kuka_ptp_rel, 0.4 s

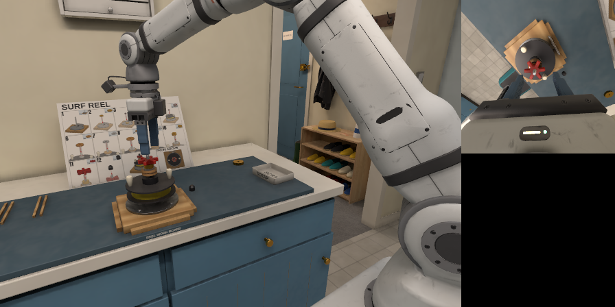R joints -23 31 79 0 70 148, 610 234 192, 0 0 -100, 82 -57 0, 61. Torso joints 521. Camera -42 404 381, 80 -50 -31, -53 -85 -1

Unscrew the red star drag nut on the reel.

PTP_REL {A1 -0.65, A2 0.95, A3 2.15, A4 -0.02, A5 -3.13, A6 0.66}
